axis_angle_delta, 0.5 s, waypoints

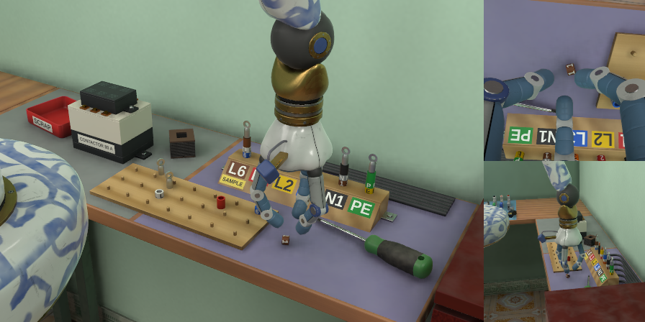R 456 -154 762, -1 0 -100, 31 95 -1, 24, tips 0 -20 146, 17 10 147, -17 10 147. Base. Camera -151 -544 1243, 69 54 -48, 62 -78 1

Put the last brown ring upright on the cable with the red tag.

position: 0.0 0.0 0.0; rotation: 0.01 0.00 1.00 33.7; gripper: 2.5; thumb: 0.0 -0.1 0.0; index: 0.0 0.0 0.0; middle: 0.0 0.0 0.0
base: 0.0 0.0 0.0
